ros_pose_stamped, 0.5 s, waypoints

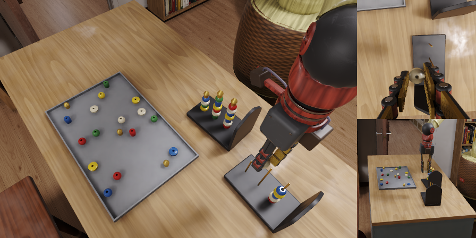R 657 126 221, 0 -1 -100, -94 34 0, 25. Base. Camera 920 93 668, -46 -31 -83, -55 84 0
pose: {position: {x: 0.6573, y: 0.1255, z: 0.2212}, orientation: {x: 0.575, y: -0.818, z: 0.003, w: 0.003}}
gripper: {position: 0.0246}
base: {forward: 0.0000, left: 0.0000, turn_left: 0.000}

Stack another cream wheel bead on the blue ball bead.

pose: {position: {x: 0.6397, y: 0.1972, z: 0.2253}, orientation: {x: 0.575, y: -0.818, z: -0.001, w: 0.002}}
gripper: {position: 0.0218}
base: {forward: 0.0000, left: -0.0002, turn_left: 0.000}
